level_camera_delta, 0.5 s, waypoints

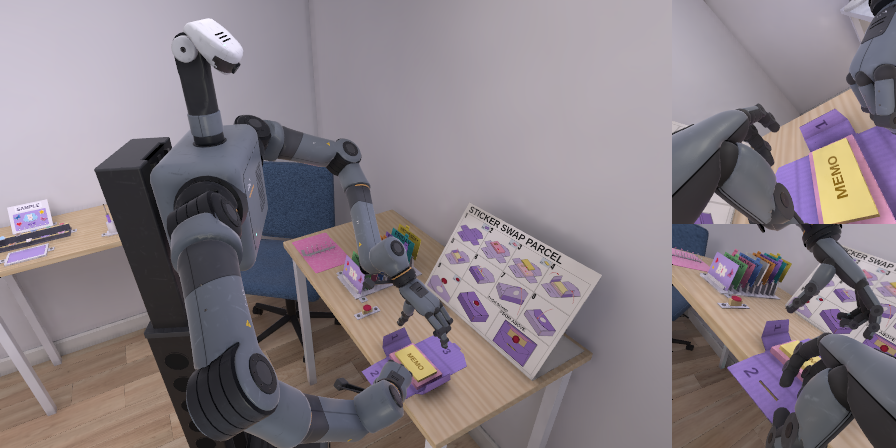R 75 829 639, -10 94 32, 56 -21 80, 12, tips 17 27 108, 26 66 109, 6 44 75, -13 40 67. L 186 770 753, 11 99 -12, -68 16 72, 96, tips 20 26 116, 30 -117 110, 6 -76 111, -15 -66 103. Base. Camera 852, -2 50 86, 100 5 0

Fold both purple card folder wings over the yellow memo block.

R543492465515536489495t500502499i500495499m500500500r500500500 L497510509501509504500t499504498i502486494m500490507r499490507 B500500500
